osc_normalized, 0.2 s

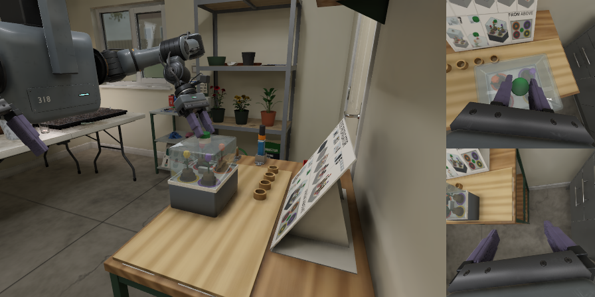R 383 -334 286, 44 21 -87, 16 -98 -15, 94. L 518 112 242, 55 -22 -80, -37 -93 0, 35. Base. Camera 850 -554 436, -36 88 -32, 93 38 0

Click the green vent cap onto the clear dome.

[0.000, 0.000, 0.000, 0.000, 0.000, 0.000, -1.00, 0.001, 0.000, 0.043, -0.004, -0.021, -0.002, 0.47, 0.000, 0.000, 0.000]
